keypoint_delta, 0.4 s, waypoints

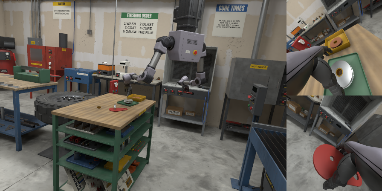R 566 431 2360, 2 100 5, 42 -6 91, 96, tips 15 -5 124, 27 116 118, 5 104 125, -16 103 123, -40 103 102. L -117 439 1966, 3 100 -5, -12 -4 -99, 96, tips 15 31 112, 28 -124 112, 5 -125 113, -18 -125 110, -44 -119 89. Base. Camera 536, 2 21 98, 100 -9 0

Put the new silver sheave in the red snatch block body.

R500498500506499511496500491t499524501i502484506m500482501r498492501l500500500 L498560497501500504503498495t500500500i500500500m500500501r500500500l500500500
